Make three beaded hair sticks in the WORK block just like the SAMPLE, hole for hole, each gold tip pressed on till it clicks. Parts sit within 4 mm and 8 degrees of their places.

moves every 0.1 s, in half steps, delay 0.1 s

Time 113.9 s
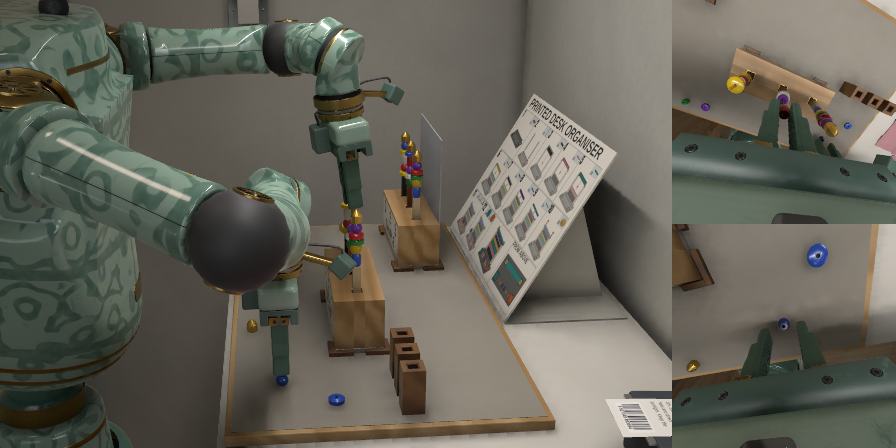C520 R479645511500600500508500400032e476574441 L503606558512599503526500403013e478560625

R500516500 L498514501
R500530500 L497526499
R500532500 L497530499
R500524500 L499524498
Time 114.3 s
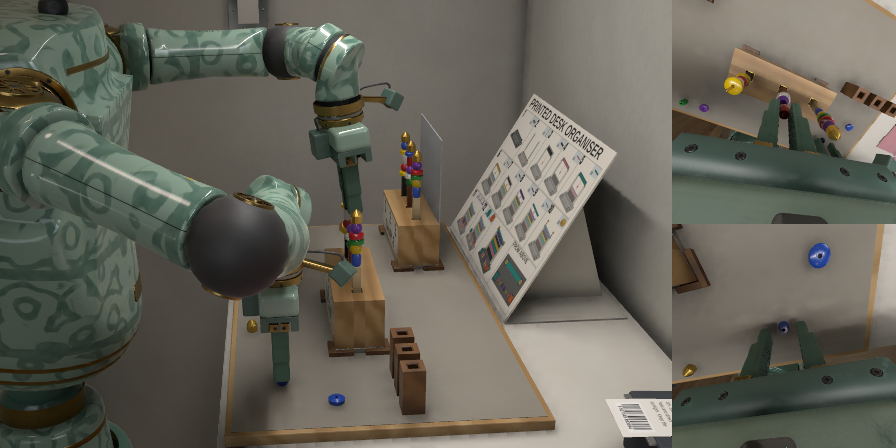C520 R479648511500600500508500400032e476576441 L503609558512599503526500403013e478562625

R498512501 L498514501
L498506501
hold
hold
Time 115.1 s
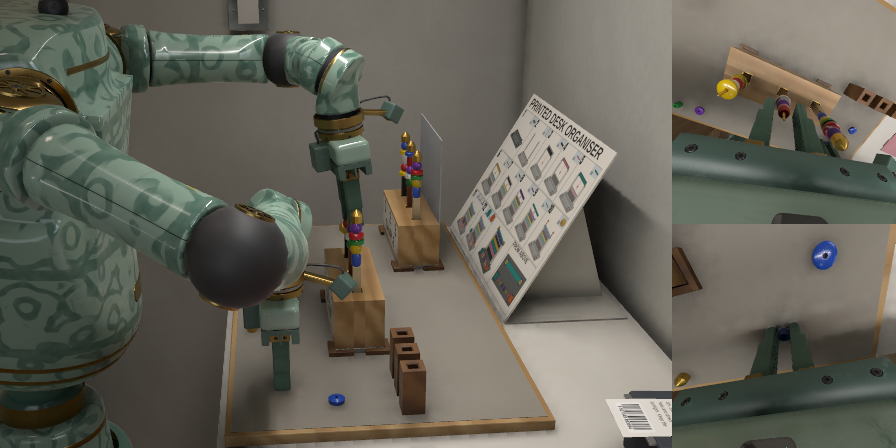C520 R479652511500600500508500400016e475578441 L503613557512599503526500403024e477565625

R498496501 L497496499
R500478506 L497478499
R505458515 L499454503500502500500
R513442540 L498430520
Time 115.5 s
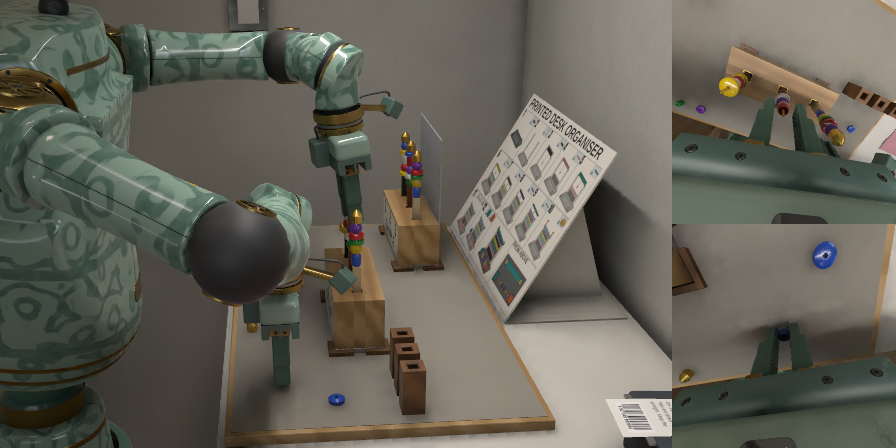C520 R480649512500600500508500400015e476577442 L503610557512599503526500403024e478563625

R521436563 L497420541501504502507e488450534
R528432575 L497442573499504504500e477472558
R528432577 L499476596499504504500e467496579
R526432578 L497506604499504504500e461516585
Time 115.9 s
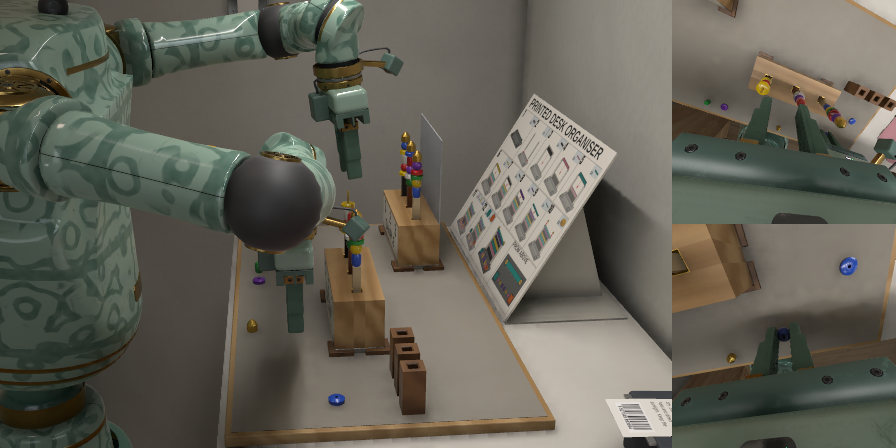C520 R484635525500600500508500400015e483569452 L503597568510599502523500403031e475554632

R526434578 L497524602501504504500e458532582
R529432579 L497536602501504504500
R529432579 L496540601501504504500
R528434577 L495544599501506504500
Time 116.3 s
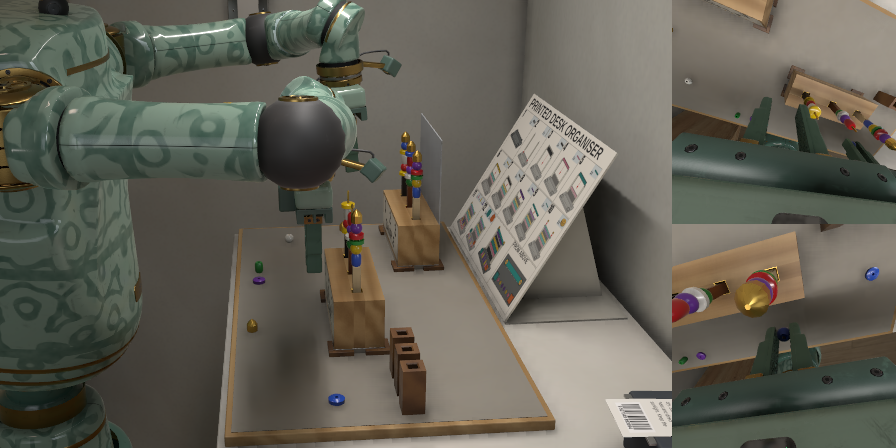C520 R490621542500600500508500400015e489559468 L502602590508600502520500402031e466560650

R528434575 L496548594
R528434575 L498552594499504503500e441546551
R528434577 L498552594499504504500e441544545
R529438579 L496554594501504504500
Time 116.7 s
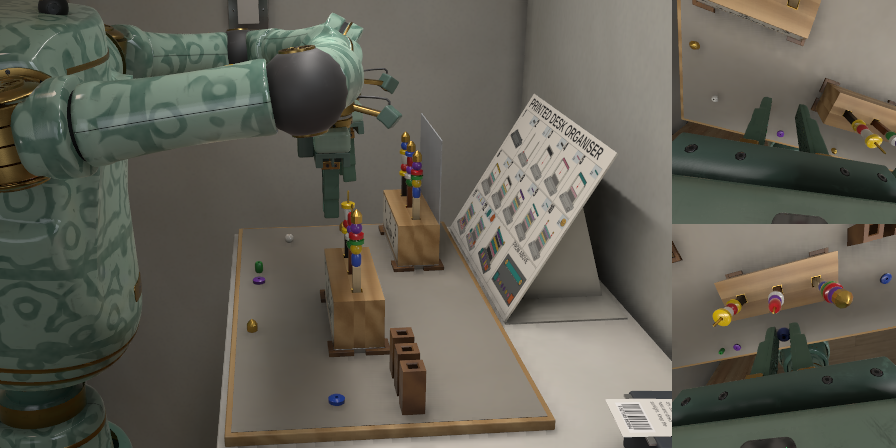C520 R496607558500600500508500400015e489550484 L501613610505600501516500401031e453569663

R526448576 L495552592501504502500
R520474559 L495552592501504502500
R513502538 L497552592501504502500
R508510516 L497552592501504504500
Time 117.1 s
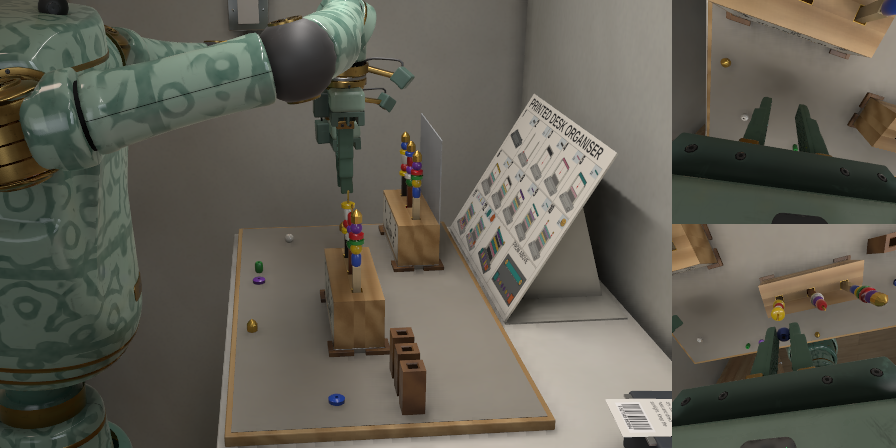C520 R501599572500600500508500400015e487544501 L500624630503600501513500401031e441575670

L497554592499506504500
R499500498 L498558587
L497562579501504502500
L496558558501504502500
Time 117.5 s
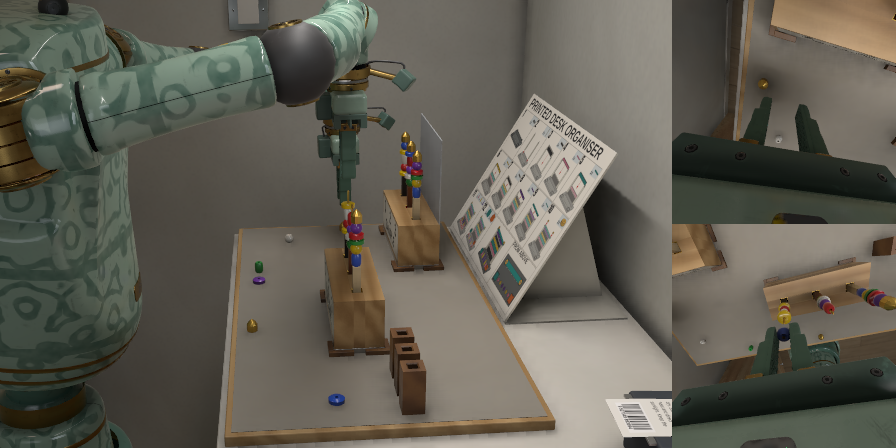C520 R502600574500600500508500400015e486545503 L500636649501600500510500401031e432578674

L498548532
L500528513
hold
hold
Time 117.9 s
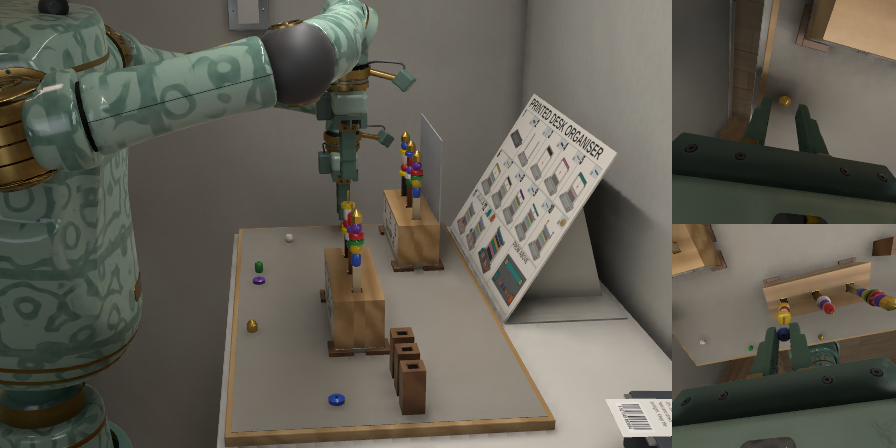C520 R502600574500600500508500400015e486546503 L500645656500600500509500400031e430581674

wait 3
L499498498
hold
L499498498
hold
L499498498
hold
R497506499
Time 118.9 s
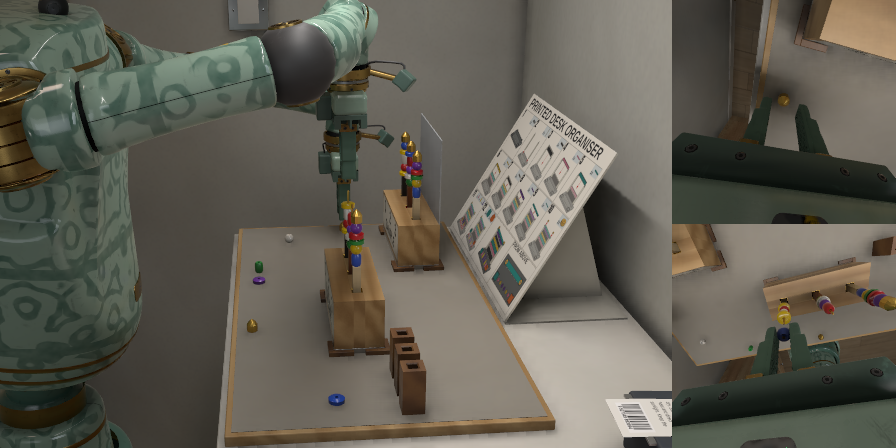C520 R502600574500600500508500400015e486546503 L500645655500600500509500400031e430581674

R494520500
R496526501
R500522500
R504514499
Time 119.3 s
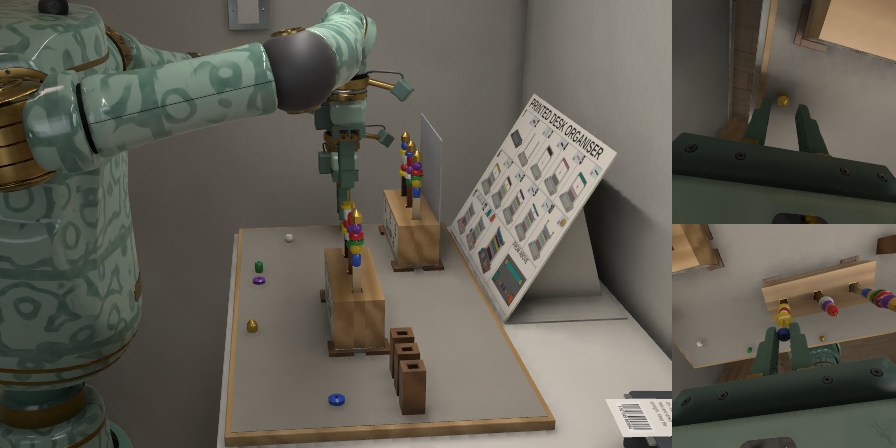C520 R501604574500600500508500400015e487548503 L500645655500600500509500400031e430581674

R504512499
R502508499
hold
hold
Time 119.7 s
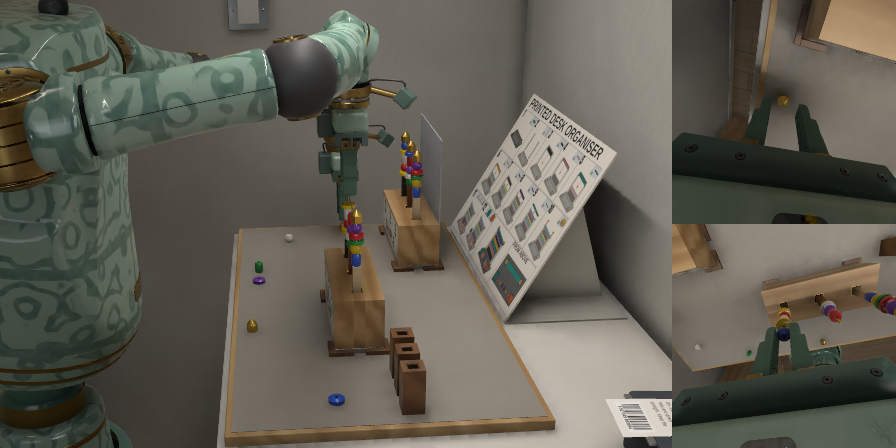C520 R502606574500600500508500400015e487549503 L500645655500600500509500400031e430581674

hold
R499504498 L500516500
R497510499 L500530500
R497514499 L498532501
R498514501 L498524501
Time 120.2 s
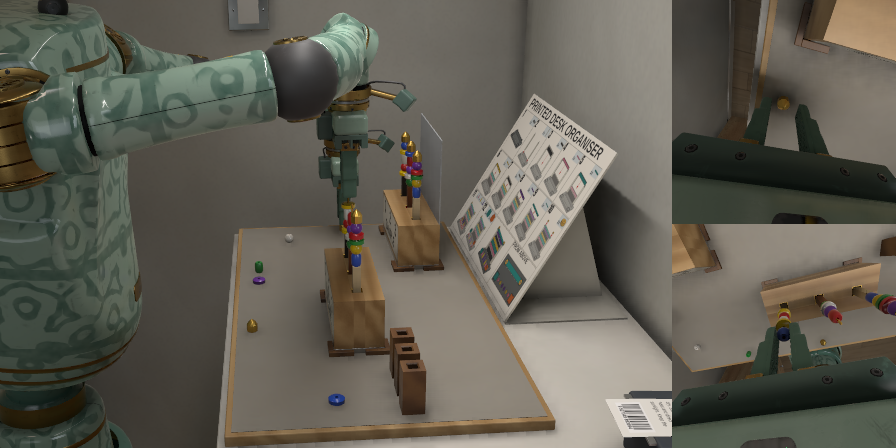C520 R502608573500600500508500400015e487550503 L500648655500600500509500400031e430582674

R498510501
hold
R497500499
R497500499500500500512 L499500498500502500469
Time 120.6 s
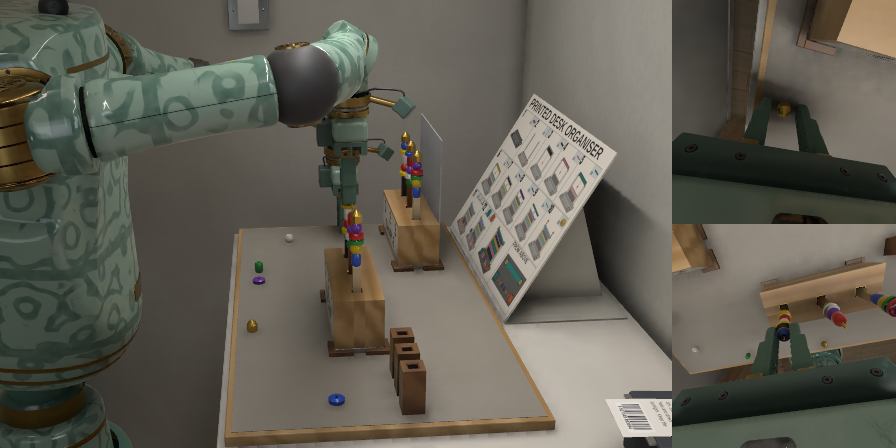C520 R502610574500600500508500400015e487551503 L500651656500600500509500400031e430584673

hold
R500498500
hold
R500494500 L500496500
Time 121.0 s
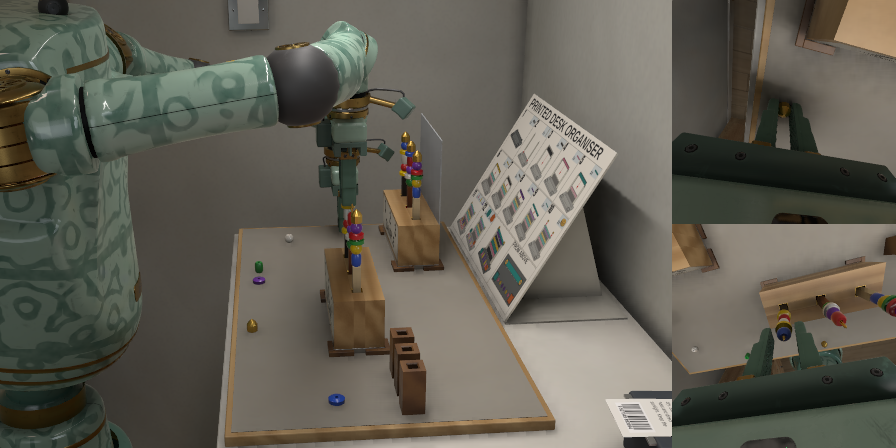C520 R502610574500600500508500400027e487552503 L500651655500600500508500400015e431584673

R499478498 L499478496
R497456492e499480490 L498458488
R496442463 L500440464
R494442432500500500509 L500432437
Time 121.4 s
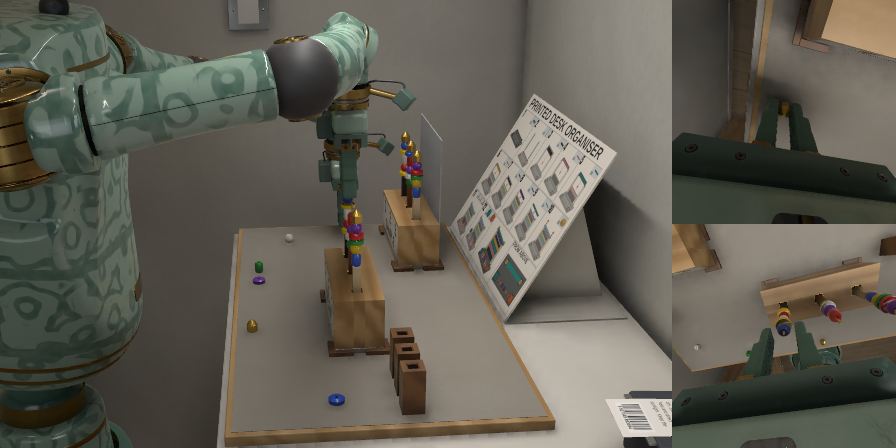C520 R502605573500600500508500400027e487549502 L500647654500600500508500400015e430582674

R494458407 L502436417
R492476395 L502442411
R491492391 L500448407
R491500391 L500448407
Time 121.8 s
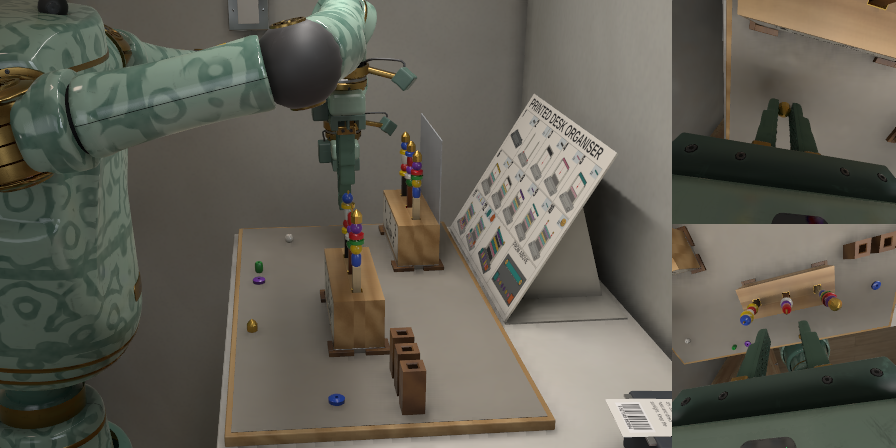C520 R501596556501600501508501400036e488543484 L500634639500600500508500400015e436579672

R491504391e486512397 L500450407
R491508391 L500450407
R491520393 L500450407
R492530395 L500448407
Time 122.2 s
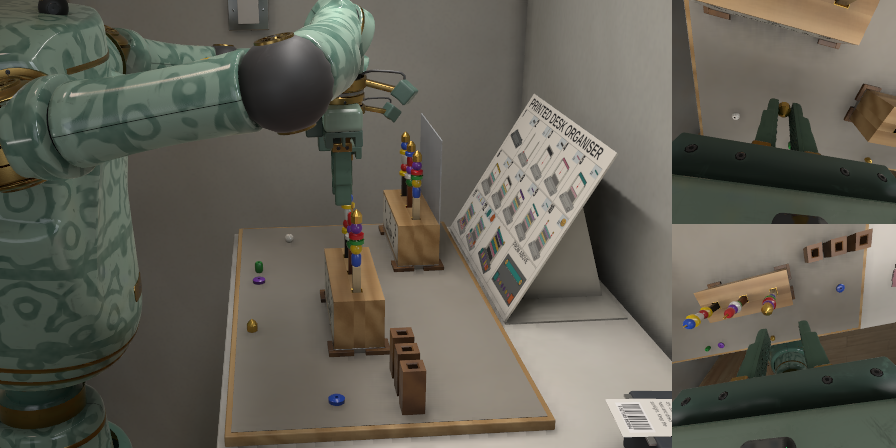C520 R499597533501600501508501400036e485544462 L501623619500600500508500400015e446576667

R490546402 L500448407
R491560412 L500448407
R493576424 L500448407e555468443
R495586436 L501450409
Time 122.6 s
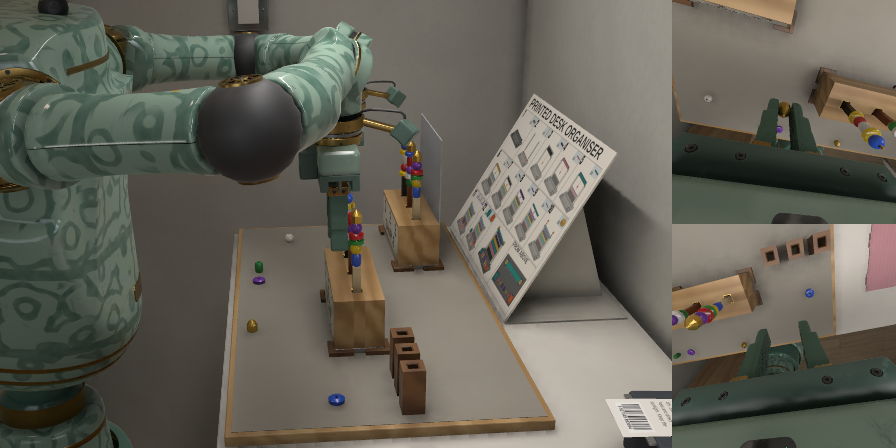C520 R498606513500600500508500400036e478551443 L501613600500600500508500400015e459568657

R497594453 L501450409
R497600465 L500450411
R496604476e482570485 L498460427
R497600484 L499472448
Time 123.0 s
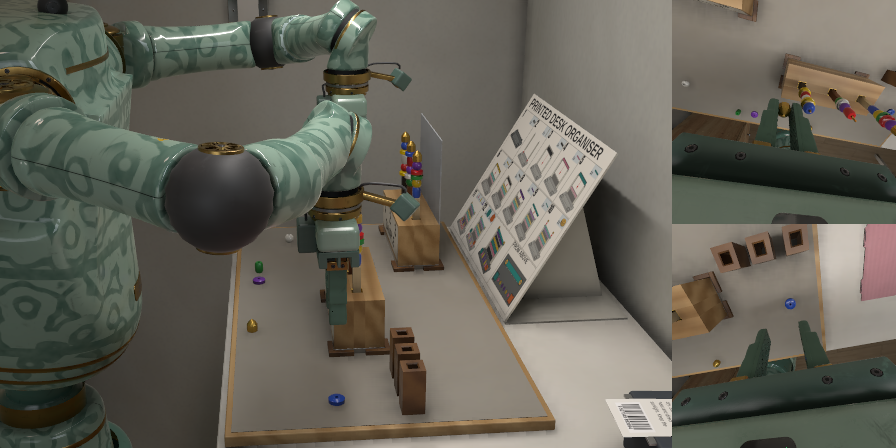C520 R497626502500600500508500400036e473564434 L501602580500600501508501400015e470560644

R497582492 L499484473
R499560498
R498530501
R498510501
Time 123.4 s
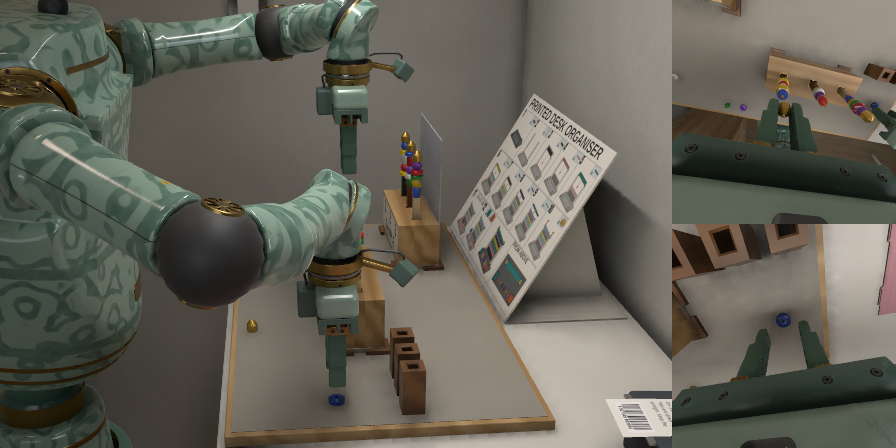C520 R497644500500600500508500400036e471575434 L501598573500600500508500400015e472556638

hold
hold
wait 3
L499500503
hold
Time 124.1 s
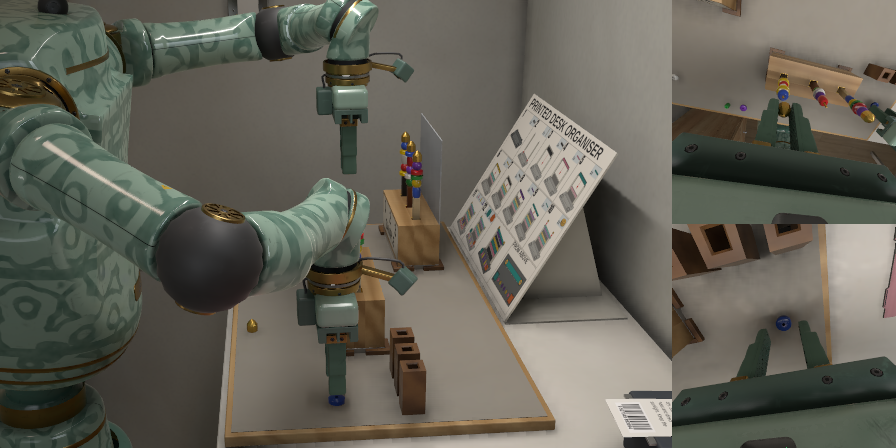C520 R497645500500600500508500400036e470576434 L501598573500600500508500400015e472556638

hold
hold
L495518497
L493536498e501534502
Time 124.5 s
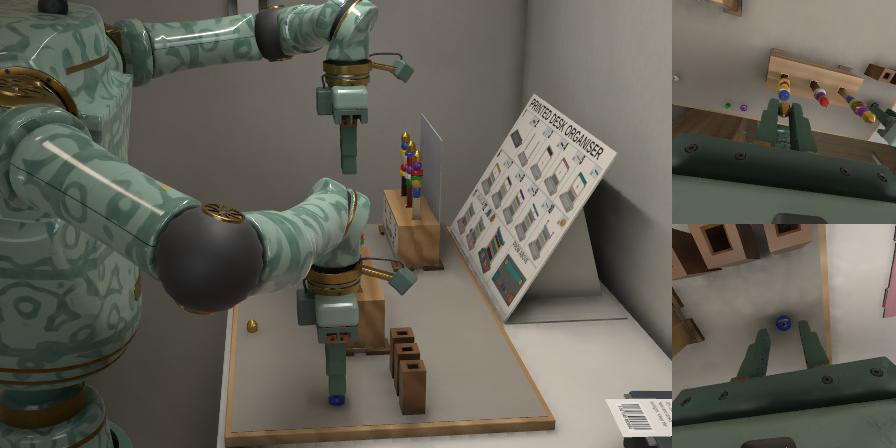C520 R497645500500600500508500400036e470576434 L501598574500600500508500400015e472556639

L497534499
L503520501
L504510501
L503508501
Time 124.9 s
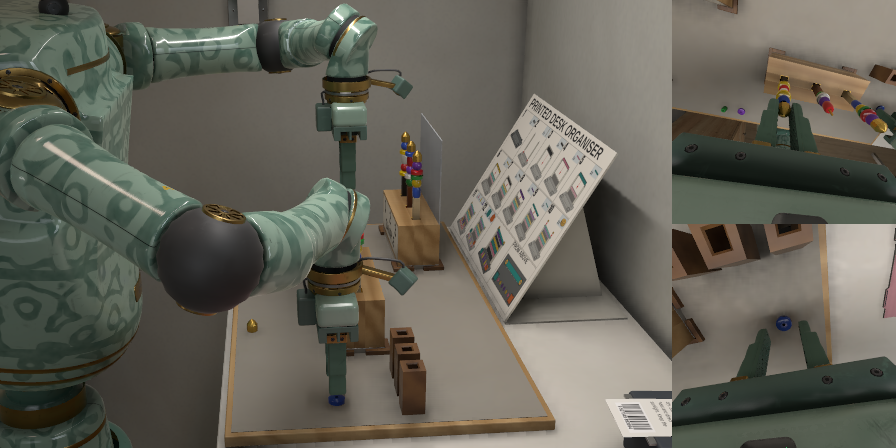C520 R497645500500600500508500400036e470576434 L501605573500600500508500400015e472562639

hold
L498500501
hold
hold
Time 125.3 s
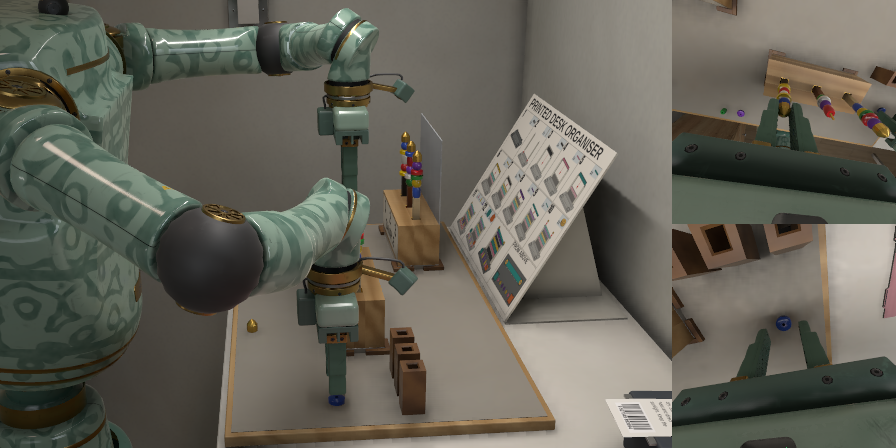C520 R497645500500600500508500400036e470576434 L502606574500600500508500400015e472562639

hold
L498506501
L497514499
L497518499
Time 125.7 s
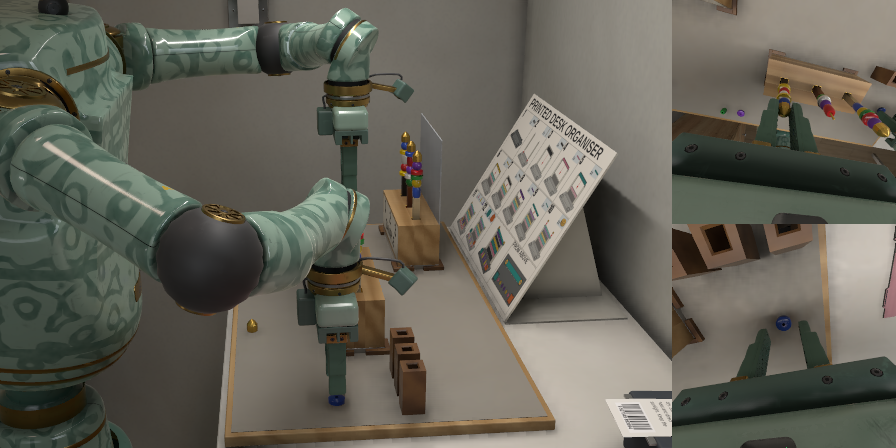C520 R497645500500600500508500400036e470576434 L502606574500600500508500400015e472563639

L498522501
L501522502
hold
hold
